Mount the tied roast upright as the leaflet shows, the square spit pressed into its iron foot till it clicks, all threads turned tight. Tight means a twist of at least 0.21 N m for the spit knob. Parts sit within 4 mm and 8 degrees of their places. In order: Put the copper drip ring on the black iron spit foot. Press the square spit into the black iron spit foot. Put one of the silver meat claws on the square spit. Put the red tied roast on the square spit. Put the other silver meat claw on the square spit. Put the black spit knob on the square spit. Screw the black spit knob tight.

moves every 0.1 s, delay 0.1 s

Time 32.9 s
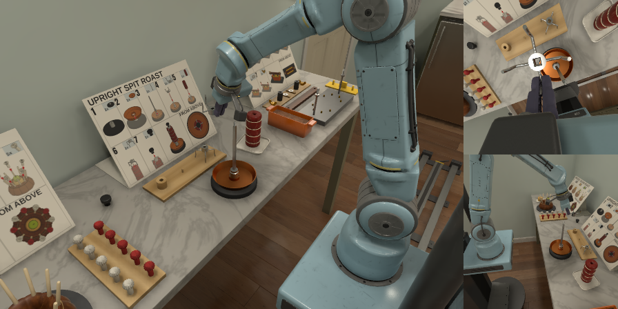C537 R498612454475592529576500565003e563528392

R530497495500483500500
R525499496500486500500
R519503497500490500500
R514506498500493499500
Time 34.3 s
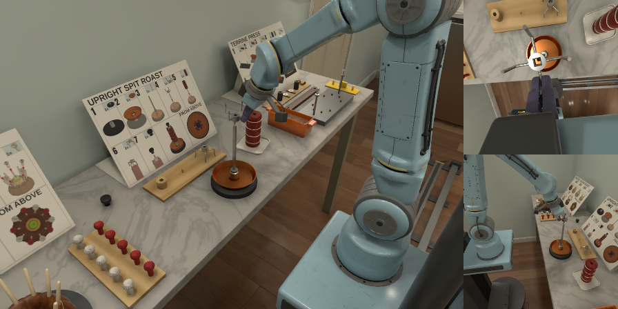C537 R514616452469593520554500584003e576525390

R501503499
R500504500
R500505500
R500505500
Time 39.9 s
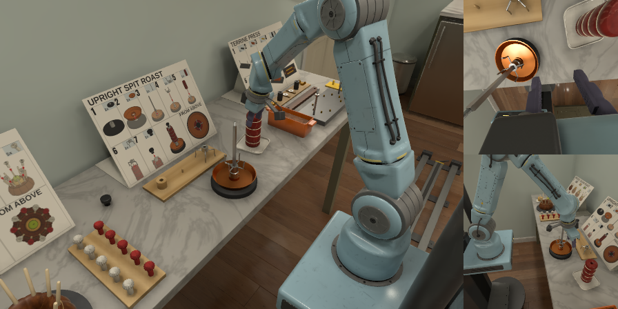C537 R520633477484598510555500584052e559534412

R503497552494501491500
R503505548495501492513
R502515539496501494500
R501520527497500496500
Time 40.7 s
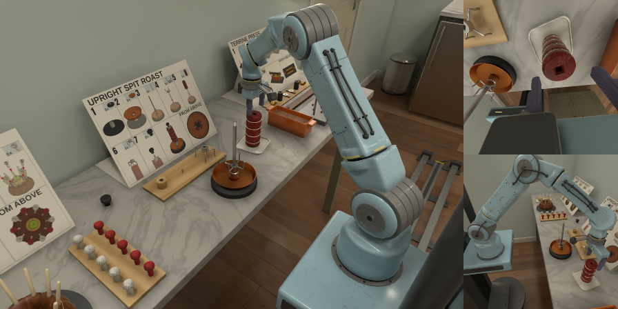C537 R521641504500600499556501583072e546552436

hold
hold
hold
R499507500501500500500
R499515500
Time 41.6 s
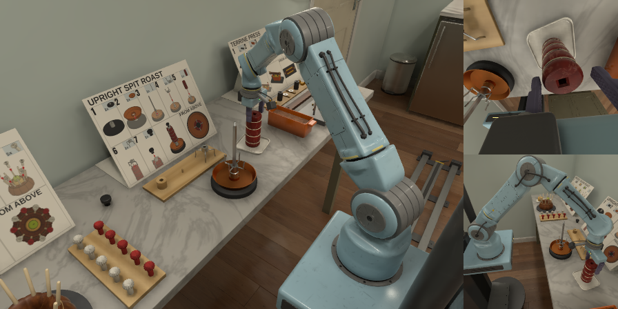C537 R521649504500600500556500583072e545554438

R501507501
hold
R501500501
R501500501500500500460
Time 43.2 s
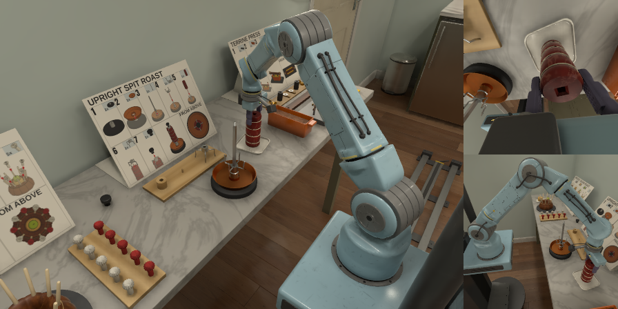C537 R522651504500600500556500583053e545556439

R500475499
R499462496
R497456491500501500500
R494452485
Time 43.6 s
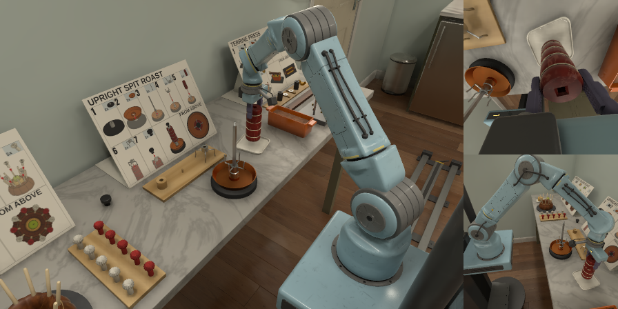C537 R522642504500600500556500583053e547552436

R492451479501501500500
R491452475501501500500
R491453474500502500500
R491453474
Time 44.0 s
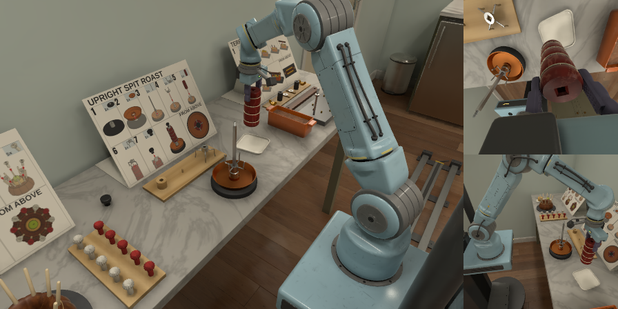C537 R519622495500600501558500581053e550543425

R491454473500501499500
R490456470500501499500
R488458466500502500500
R487464462500502500500
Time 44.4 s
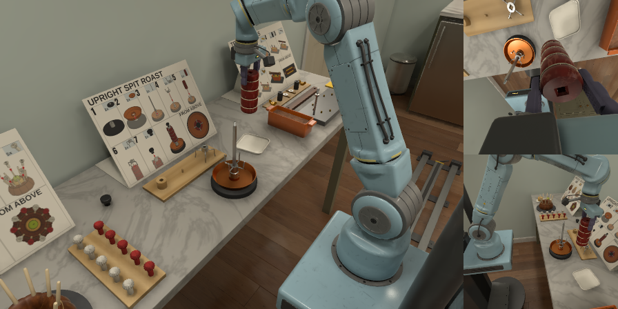C537 R515602483500600500560499580053e555536414

R486471458500502500500
R484481454500502500500
R484490453500503500500
R486496459
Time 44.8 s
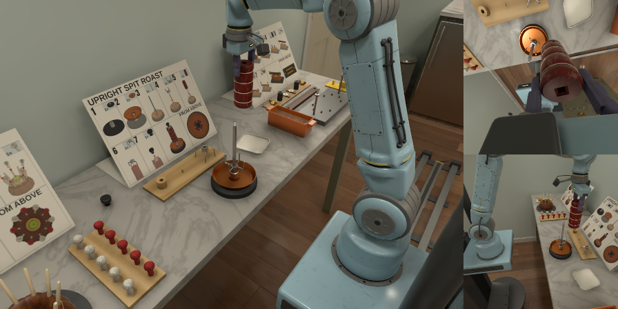C537 R509590466500600500563500578053e560530402

R489501468500502500500
R493508480
R496512490
R499508497
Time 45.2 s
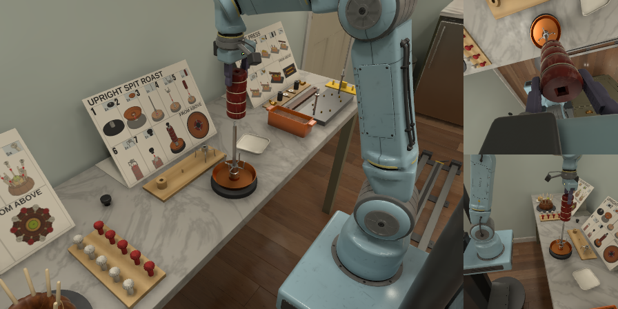C537 R504591451500600501565500576053e563528396

R500502499
hold
R500499500
hold
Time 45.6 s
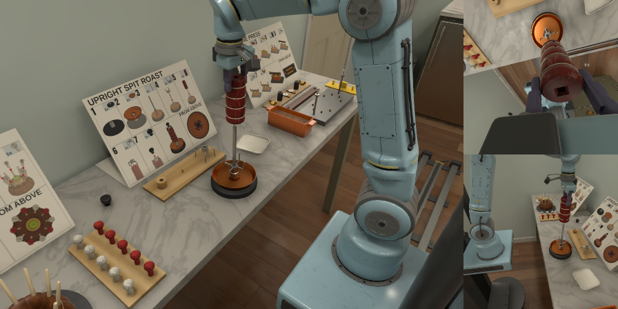C537 R503593450500600500565500576053e563528395

hold
R500500500
R500503500
R500504500500500499500
R500504500
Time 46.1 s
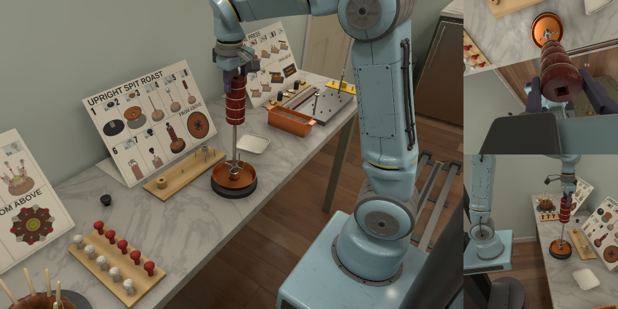C537 R503594451500600500565500576053e563528396

R500504500
R501504500
R501504500
R500504500
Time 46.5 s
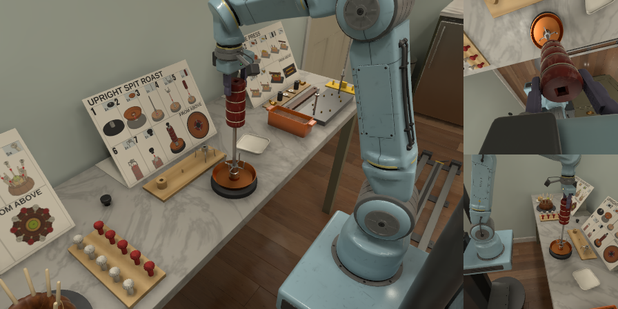C537 R503596451500600500565500576053e562529396

R500504500
R500504500
R500503500
R500503500
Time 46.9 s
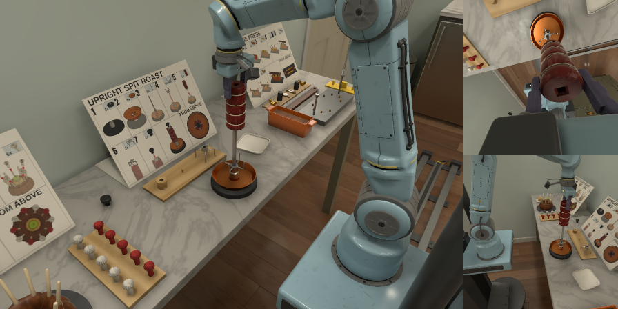C537 R503598451500600500565500576053e562529396

R500503500
hold
hold
hold
R501511500
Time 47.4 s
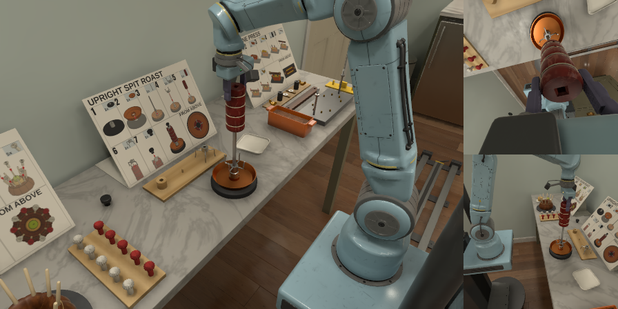C537 R503600451500600500565500576053e561529396

R501524500
R500532500
R500534500e487504503
R500536500
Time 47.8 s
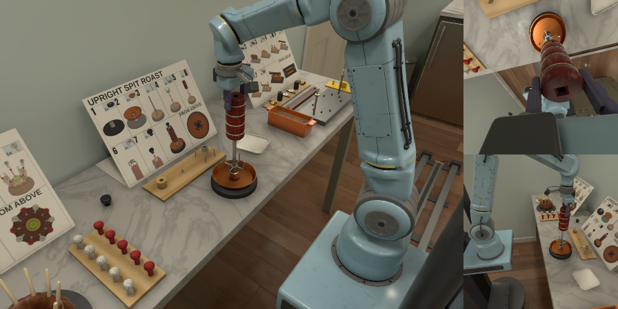C537 R503609451500600500565500576053e559530398

R500536500
R501534500
R501533500
R500527500
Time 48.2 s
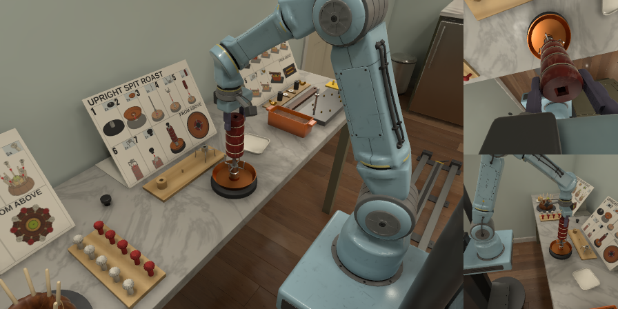C537 R503625451500600500565500576053e553532400

R500520500
R500509500
R500503500500500500513
R500500500
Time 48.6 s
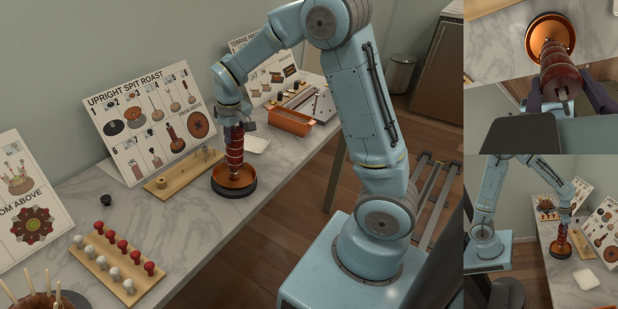C537 R503634451500600500565500576053e549534403

hold
hold
hold
hold
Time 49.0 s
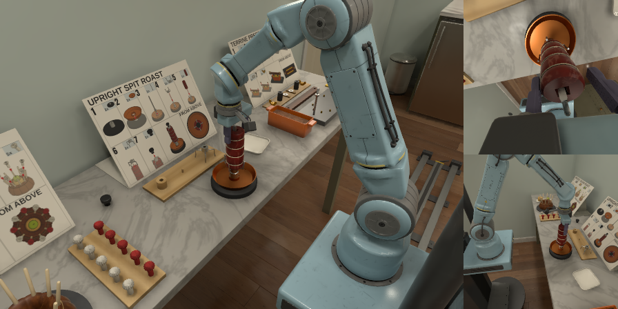C537 R503634451500600500565500576066e549534403

R499487498
R497473498500500500497
R494463504
R490462514500500500491
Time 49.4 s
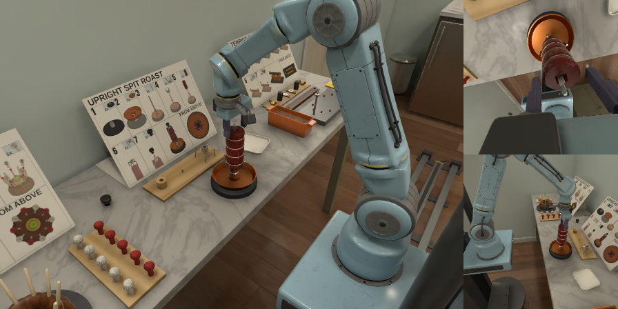C537 R502626450500600500565500576063e551533401

R482476528500499500500
R474495539500499500492
R470512543
R472521541500499500493
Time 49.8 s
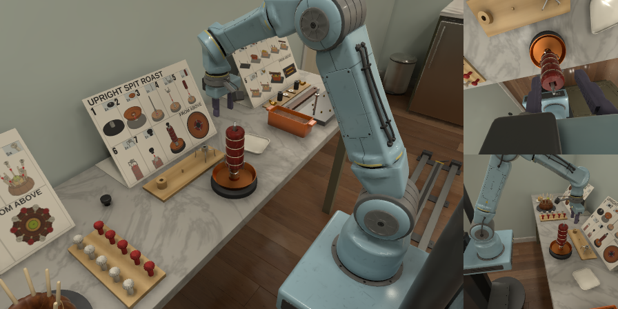C537 R494618463500600500565499576048e547536406

R475529538
R477537535500499501496
R480542530
R484545524
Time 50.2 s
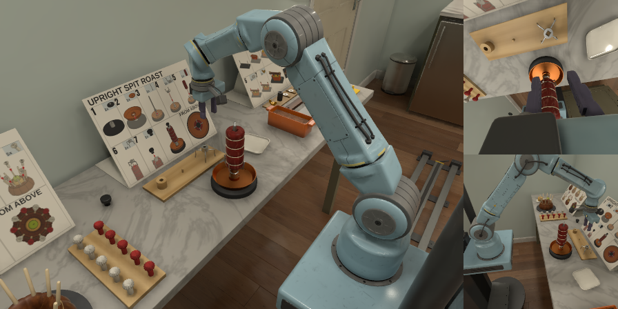C537 R483631479500600500563500577039e534549419

R490547515500500500500
R497545506
R499539501
R499530500
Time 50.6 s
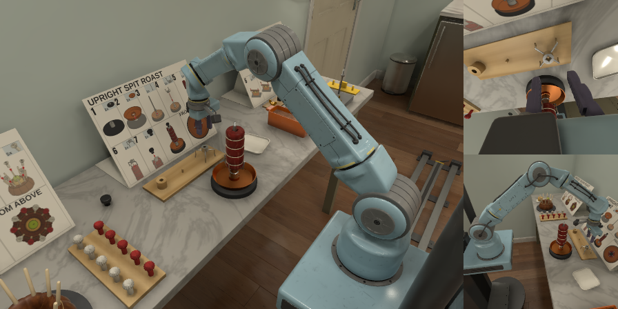C537 R480650484501600500563500578039e526561428

R500524500
R501518500
R501511500
hold
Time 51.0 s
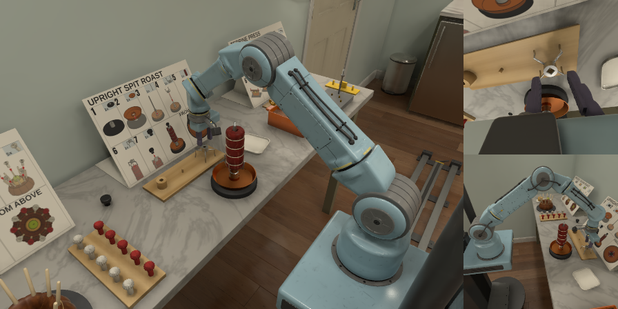C537 R480660484500600500563500578039e524565430

R500500500
hold
hold
R501507500
R502514501500499500500
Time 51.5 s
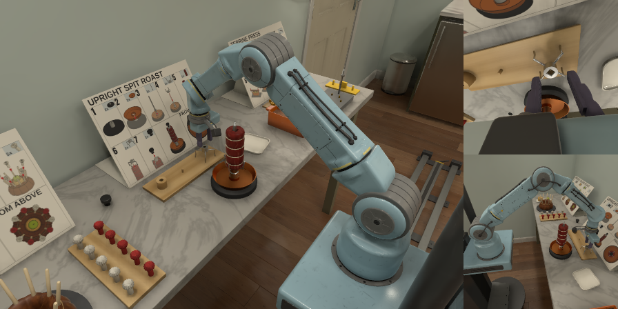C537 R480661484500600500563500578039e524566431

R501517501
R501514501
R501508501
R501502502
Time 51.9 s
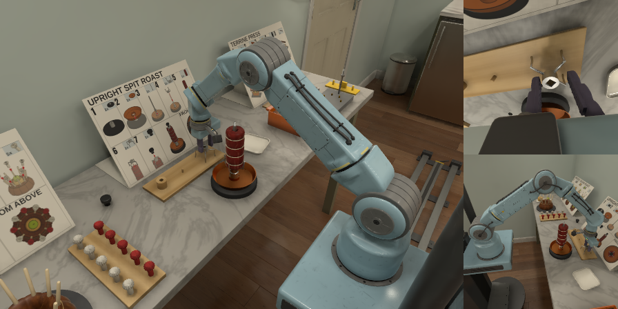C537 R480667485500600500562500578039e522568432

R501500501
hold
R500500500
R500500500500500500461
hold
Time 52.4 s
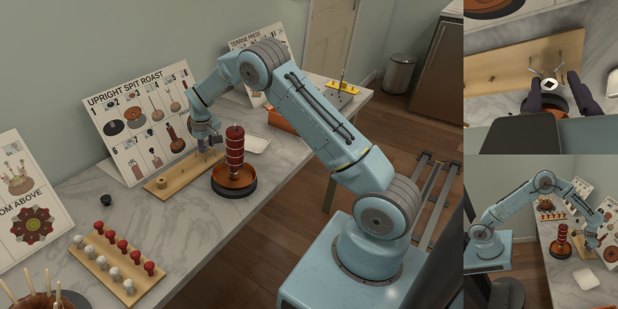C537 R481667485500600500562500578039e523569433

hold
hold
hold
hold
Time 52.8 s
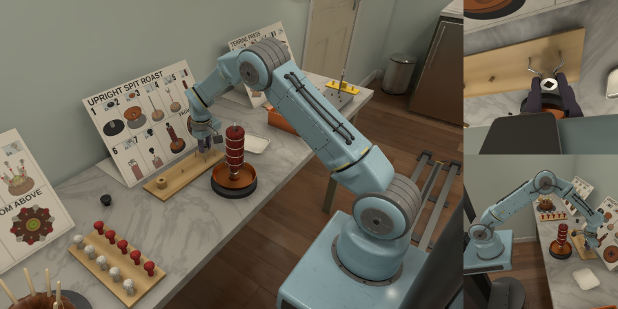C537 R481667485500600500562500578023e523569433

hold
hold
R500488500
R500474500
R500461500e507483488
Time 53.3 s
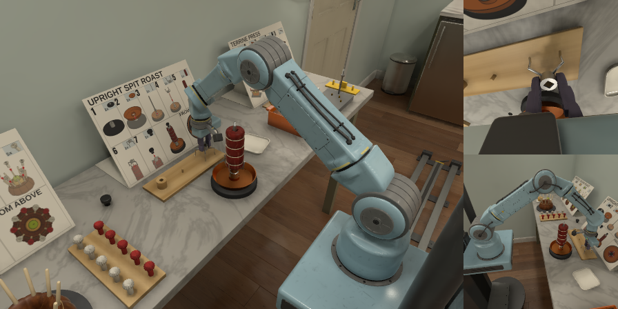C537 R481664485500600500563500578023e523568433

R500455500
R501450498500501500500
R504447496500502500500
R507448492500505500500
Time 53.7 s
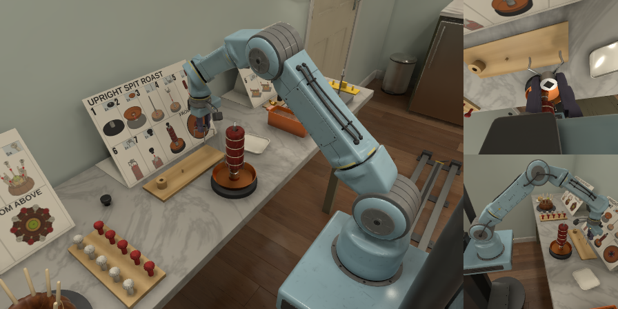C537 R481643485500600501563500577023e527559427

R509449488500508500500
R512449484500510500500
R515451483499511499500
R517453480499513499500
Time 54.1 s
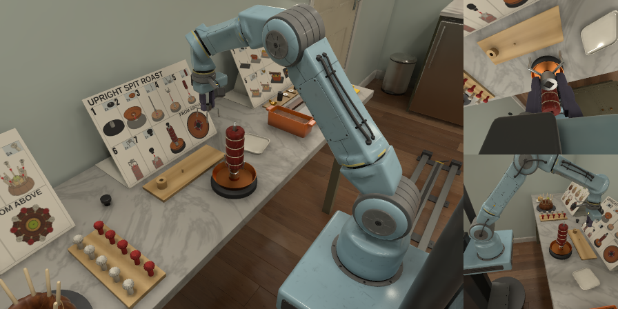C537 R486621479500600501573500569023e535548419

R518457478499515500500
R520465474500516500500
R523476472500518499500
R523491471499519499500
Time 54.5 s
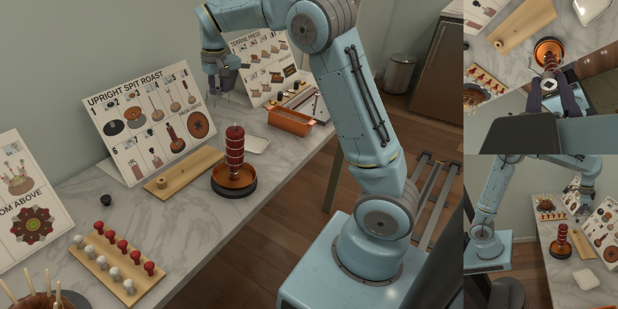C537 R494604469500600501586500550023e544538408

R522503473499518499500
R517508478500514499500
R514509483500511500500
R510511488500508500500
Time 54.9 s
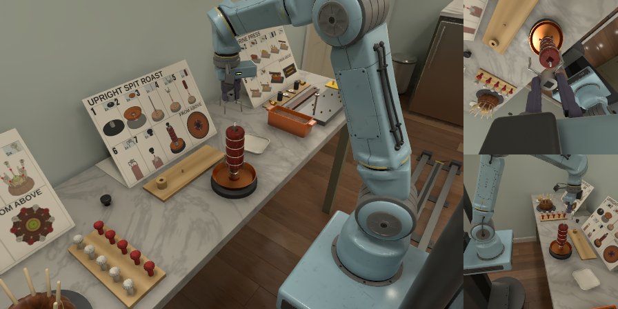C537 R502605458500600500596500528023e554532399

R507514492500506499500
R503518495
R501520498
R500520500
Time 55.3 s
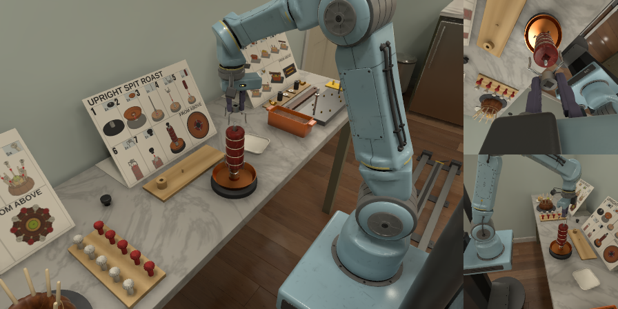C537 R505611455501600500598499521023e555531397

R500518500
R500511500
hold
hold
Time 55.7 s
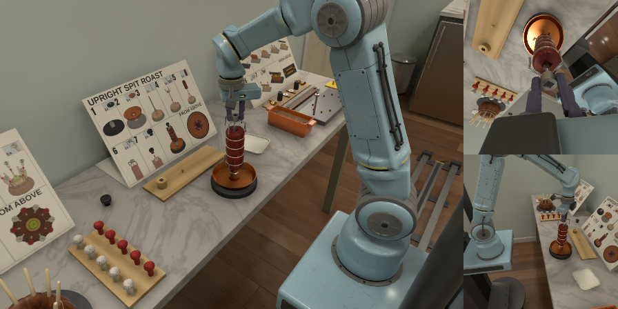C537 R505618455501600500598499521023e553532398

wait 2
R500501500
R500503500
R499505500
R499505500500501501500
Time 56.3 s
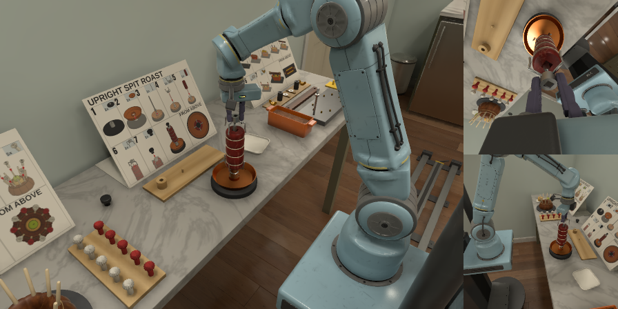C537 R505618455501600500598499521023e553532399

R500506500
R501506500500500500500
R500506500
R500505500
